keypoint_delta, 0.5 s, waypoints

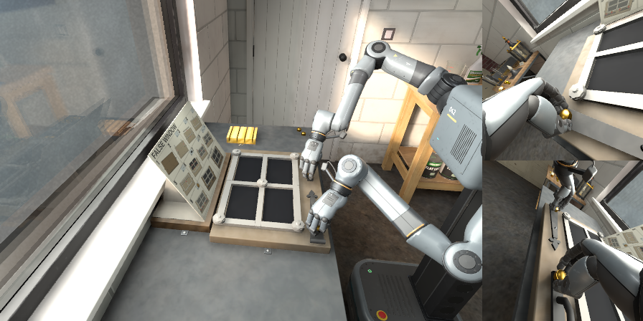R 277 689 897, 0 100 -2, -56 -1 -83, 20, tips 17 28 124, 25 64 125, 6 65 124, -13 40 67. L 238 689 615, -1 100 -1, 75 2 66, 20, tips 17 -28 123, 25 -65 125, 6 -64 125, -13 -40 66. Base. Camera 718, -1 57 82, 100 1 0

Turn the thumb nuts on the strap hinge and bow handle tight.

R500500497495501481505501524t504533487i499485494m500485494r500500496 L500501499489499482510500522t502474491i499512497m500513494r500500496 B500500500
